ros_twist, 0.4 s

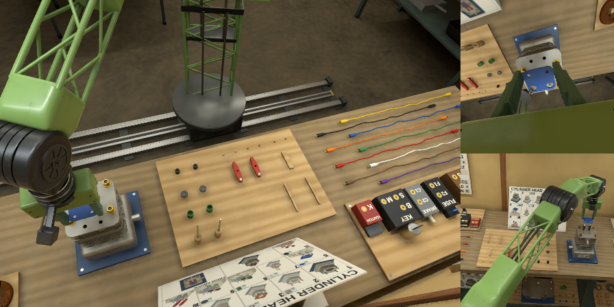R 1117 -285 254, 0 0 -100, 31 -95 0, 55. Base. Camera 1339 -40 864, -53 9 -85, 4 100 9

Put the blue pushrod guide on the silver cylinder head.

twist: {linear: {x: 0.000, y: 0.000, z: -0.010}, angular: {x: 0.00, y: 0.00, z: 0.00}}
gripper: {position: 0.046}
cmd_vel: {linear: {x: 0.000, y: 0.000}, angular: {z: 0.000}}
